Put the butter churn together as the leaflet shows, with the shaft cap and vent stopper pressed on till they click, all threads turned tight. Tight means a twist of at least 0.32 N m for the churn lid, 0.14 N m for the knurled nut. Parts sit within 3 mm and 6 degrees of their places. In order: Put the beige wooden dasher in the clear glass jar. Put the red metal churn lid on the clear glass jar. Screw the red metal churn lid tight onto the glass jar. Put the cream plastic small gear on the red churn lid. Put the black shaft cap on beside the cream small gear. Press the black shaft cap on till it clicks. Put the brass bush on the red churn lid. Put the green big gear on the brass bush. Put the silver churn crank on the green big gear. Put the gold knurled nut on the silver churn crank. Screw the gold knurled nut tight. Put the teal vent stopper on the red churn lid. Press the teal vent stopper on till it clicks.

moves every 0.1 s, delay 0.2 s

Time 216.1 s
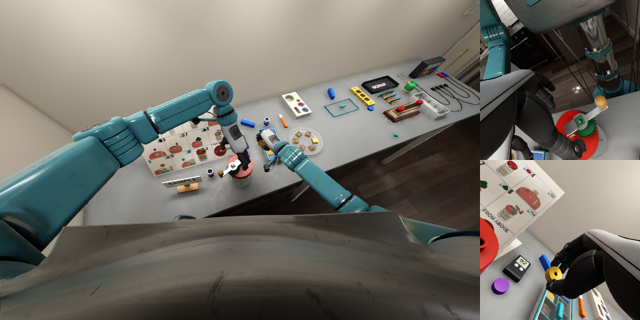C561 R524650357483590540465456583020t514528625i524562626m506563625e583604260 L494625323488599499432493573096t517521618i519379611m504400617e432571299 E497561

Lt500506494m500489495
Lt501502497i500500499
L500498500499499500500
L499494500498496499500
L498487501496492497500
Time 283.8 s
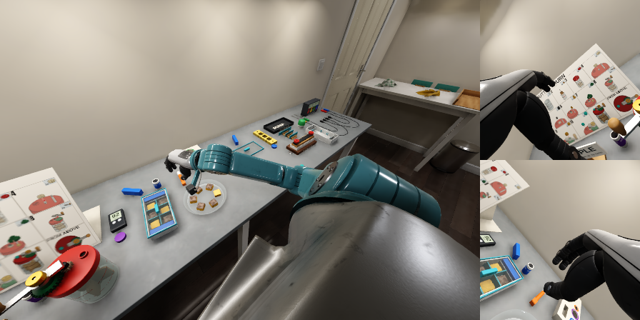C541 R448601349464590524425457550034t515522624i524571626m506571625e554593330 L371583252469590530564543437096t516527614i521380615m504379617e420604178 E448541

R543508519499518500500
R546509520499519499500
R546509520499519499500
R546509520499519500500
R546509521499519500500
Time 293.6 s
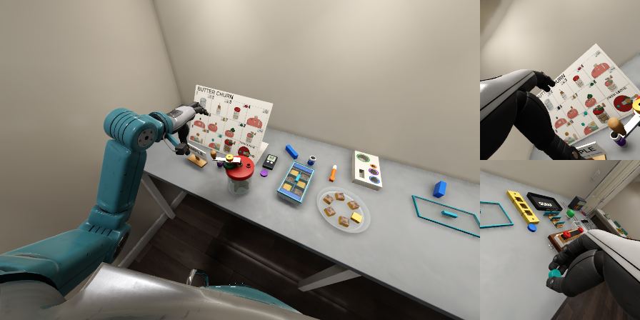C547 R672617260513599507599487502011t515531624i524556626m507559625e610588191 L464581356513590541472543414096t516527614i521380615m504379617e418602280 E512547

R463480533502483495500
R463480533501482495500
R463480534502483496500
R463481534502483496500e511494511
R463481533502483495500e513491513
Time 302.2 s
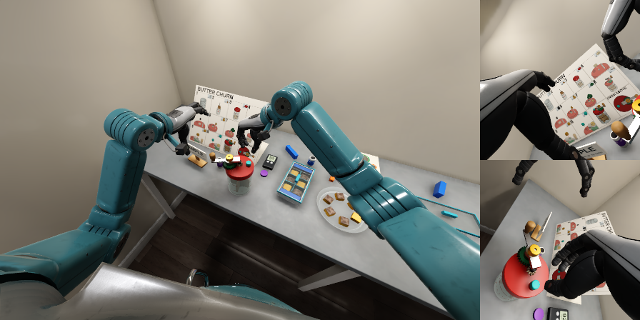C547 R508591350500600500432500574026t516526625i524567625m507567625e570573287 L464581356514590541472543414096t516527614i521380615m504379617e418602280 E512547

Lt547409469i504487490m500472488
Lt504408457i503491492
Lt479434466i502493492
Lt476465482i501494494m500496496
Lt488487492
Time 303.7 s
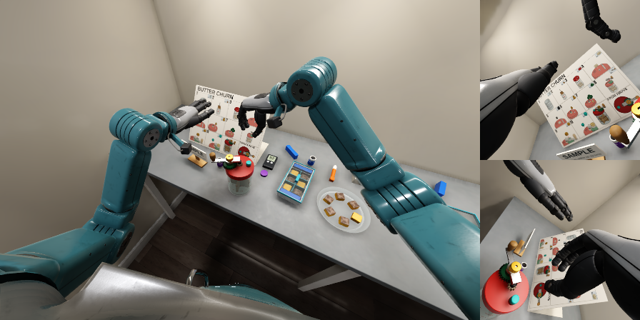C547 R508568350487597520434476571026t516526625i524567625m507567625e579566288 L468581357512590542476543413030t555396574i527357597m504347602e425602282 E512547

R500462498510500507500e515481501 L552500506501490500500e535491519
R501472499507500505500 L554501505501491500500e524483525
R500483500504500503500 L550504505501492500500e519480526
R500492500502500501500 L543512505501493500500e516483519
L536522504501494500500e516492508
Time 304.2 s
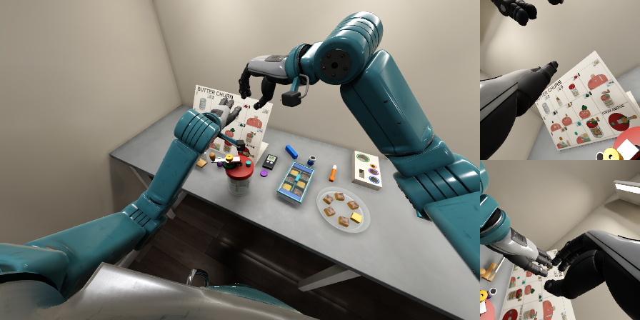C547 R508547350477590537438457565026t516526625i524567625m507567625e585558289 L494581360504589545492545411030t555396574i527357597m504347602e442597293 E512547

R500500500 L526534503501494499500e513504495
L518543502501495499500
L512544501501496500500
L508539500500496500500
L506529500
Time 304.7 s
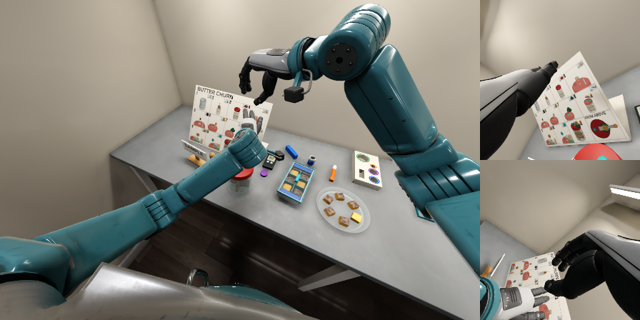C547 R508546350476589538438456565026t516526625i524567625m507567625e585557289 L509598362498588547502547412030t555396574i527357597m504347602e449598291 E512547

L504518500500499500500
L501508500
L500503500
hold
hold
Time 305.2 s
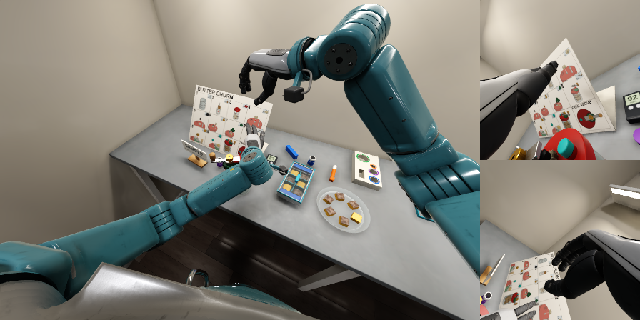C547 R508546350476589538438456565026t516526625i524567625m507567625e585557289 L511609362497588547505547412030t555396574i527357597m504347602e450600288 E512547

L499505501500499499500
L498512502500498499500
L498522502500497500500
L498530502500497500500e499504495
L499533501501498500500e498504495
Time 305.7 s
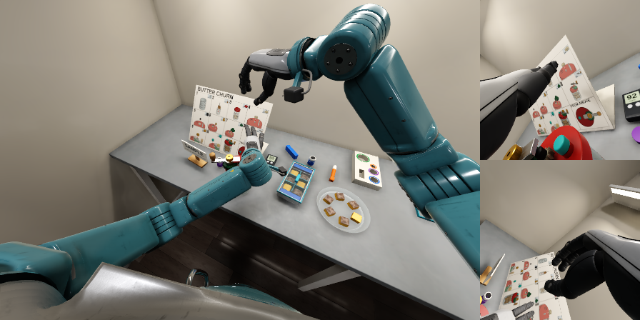C547 R508546350476589538438456565026t516526625i524567625m507567625e585557289 L511612362497588547507547412030t555396574i527357597m504347602e450601286 E512547

L499531501
L499525500500499500500
L500519500
L500514500
L499511500
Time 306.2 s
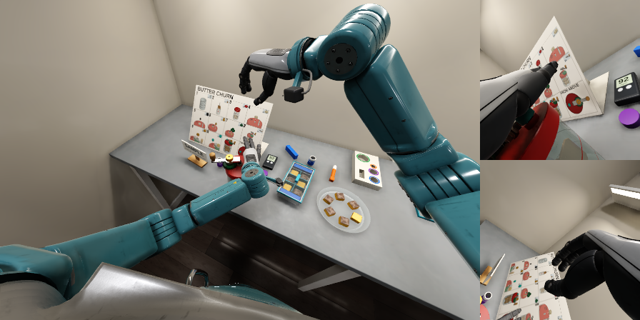C547 R508546350476589538438456565026t516526625i524567625m507567625e585557289 L510628363495588547510547412030t555396574i527357597m504347602e450603284 E512547

L499511500
L498513500
L498514500
L498515500
L498515500
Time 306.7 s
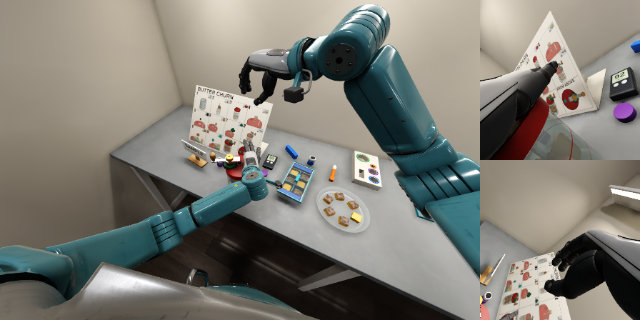C547 R508546350476589538438456565026t516526625i524567625m507567625e585558289 L510630363495588546510547412030t555396574i527357597m504347602e450603284 E512547

hold
hold
L498511501
L498508501
L499500501
L499490501
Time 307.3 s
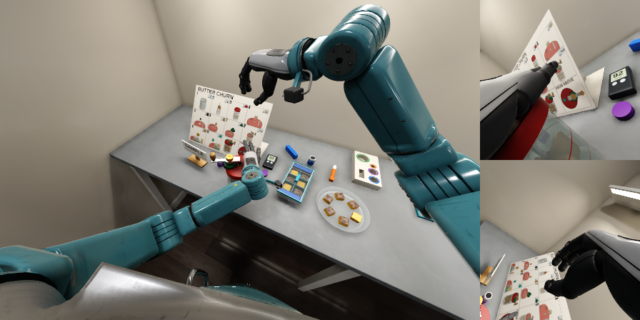C547 R508546350476589538438456565026t516526625i524567625m507567625e585558289 L510630363495589545510546412030t555396574i527357597m504347602e450603284 E512547

L500476501
L500464500e498494509
L500461499
L500464500
L500473500
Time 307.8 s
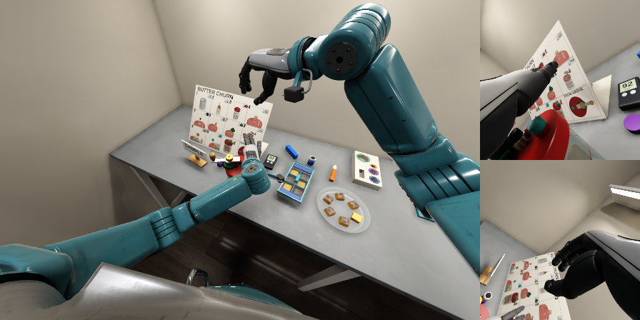C547 R508546350476589538438456565026t516526625i524567625m507567625e585557289 L510617363495588547510547412030t555396574i527357597m504347602e450601286 E512547

L500482500
L500491500
hold
hold
L495498500
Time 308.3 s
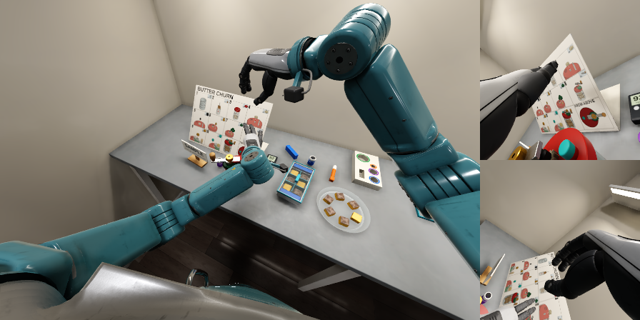C547 R508546350476589538438456565026t516526625i524567625m507567625e585557289 L510608363495588547510547412030t555396574i527357597m504347602e451600288 E512547

L489495500
L478491499
L468487498e472501501
L460483498e465499502
L454481499
L452480498
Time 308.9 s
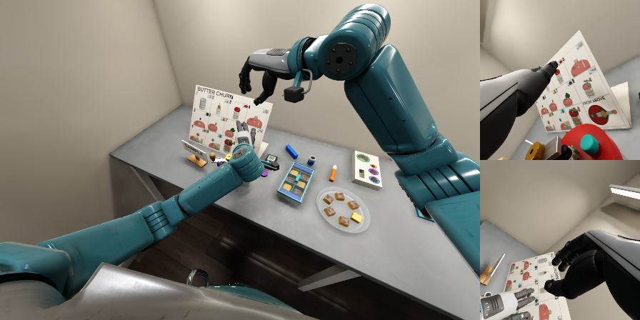C547 R508546350476589538438456565026t516526625i524567625m507567625e585557289 L499604362495588547510547412030t555396574i527357597m504347602e440600289 E512547

L453480498
L458482498
L464485498
L475489499e478494499
L484494500
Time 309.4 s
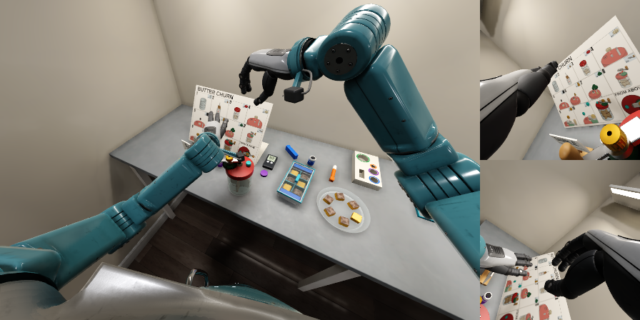C547 R508546350476589538438456565026t516526625i524567625m507567625e585558289 L473593361495588547510547412030t555396574i527357597m504347602e422598286 E512547

L493497500
L498499500
hold
hold
hold
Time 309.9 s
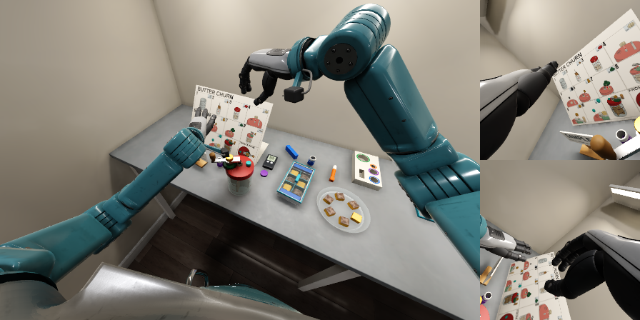C547 R508546350476589538438456565026t516526625i524567625m507567625e585557289 L469591361495588547510547412030t555396574i527357597m504347602e418597286 E512547

hold
hold
hold
hold
hold
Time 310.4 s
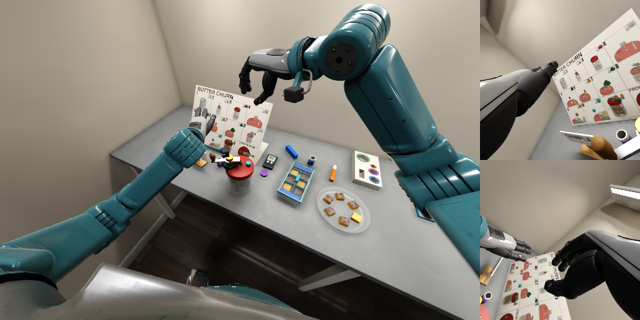C547 R508546350476589538438456565026t516526625i524567625m507567625e585557289 L469591361495588547510547412030t555396574i527357597m504347602e418597286 E512547

hold
hold
hold
hold
hold
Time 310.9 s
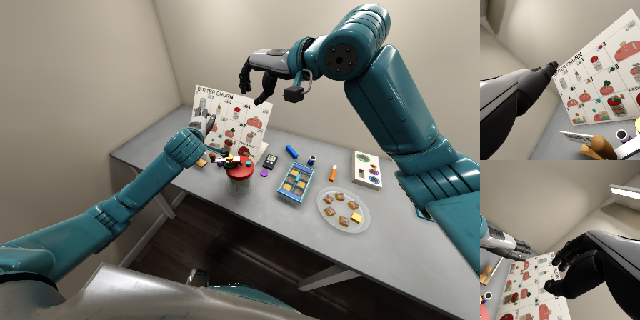C547 R508546350476589538438456565026t516526625i524567625m507567625e585557289 L469591361495588547510547412030t555396574i527357597m504347602e418597286 E512547

done
